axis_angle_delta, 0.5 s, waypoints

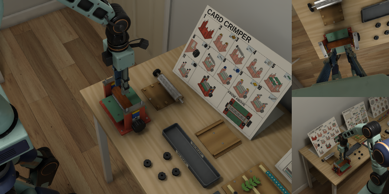R 442 -61 165, 0 -1 -100, -4 -100 1, 34. Base. Camera 63 -766 1104, 35 51 -78, 83 -56 1

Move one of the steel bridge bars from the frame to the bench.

position: 0.9 7.6 0.0; rotation: 0.61 0.43 0.67 0.5
base: 0.0 0.0 0.0
